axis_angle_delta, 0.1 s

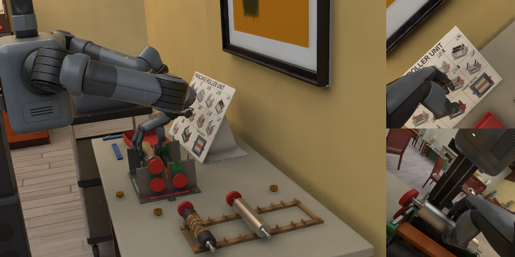R 368 11 115, -20 1 -98, -97 10 20, 33, tips 17 21 123, 26 70 125, 6 71 124, -15 70 121. L 580 257 185, -1 0 -100, -98 19 1, 30, tips 17 -24 123, 26 -70 125, 6 -70 125, -15 -70 121. Base. Camera -25 -1446 666, 34 89 -31, 92 -38 -8

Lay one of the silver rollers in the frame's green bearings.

right position: 0.0 0.0 -0.9; rotation: 0.08 -0.96 0.26 0.1; gripper: 1.8; thumb: 0.3 3.2 -1.0; index: -0.1 -1.8 -0.5; middle: 0.0 -0.9 -0.3; ring: 0.0 -0.6 -0.2
left position: 0.0 0.0 0.0; gripper: 3.0; thumb: 0.0 0.0 0.0; index: 0.0 0.0 0.0; middle: 0.0 0.1 0.0; ring: 0.0 0.0 0.0
base: 0.0 0.0 0.0
